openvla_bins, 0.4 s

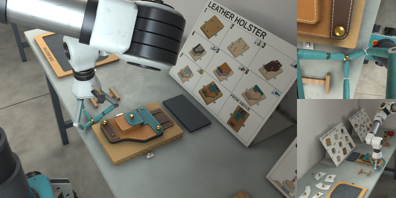R -177 89 1017, 0 76 64, -99 9 -11, 9, tips 0 -11 166, 10 6 167, -10 5 166. Base. Camera 704, 0 -76 -64

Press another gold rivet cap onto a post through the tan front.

128 116 118 128 128 128 0 128 128 128 128 128 128 128 128 128 128 128 128
